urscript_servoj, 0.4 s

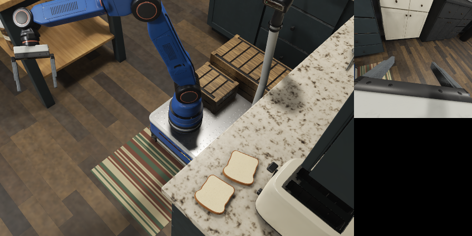R joints 39 15 87 52 86 68, 920 -322 0, 45 65 -61, 87 -48 12, 128. Camera 1156 701 1042, -42 -40 -81, -71 70 2
servoj([0.6819, 0.2631, 1.5223, 0.9080, 1.4997, 1.1924])
rq_move(0)

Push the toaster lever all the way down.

servoj([0.6564, 0.2229, 1.5459, 0.9006, 1.5020, 1.2164])
rq_move(158)
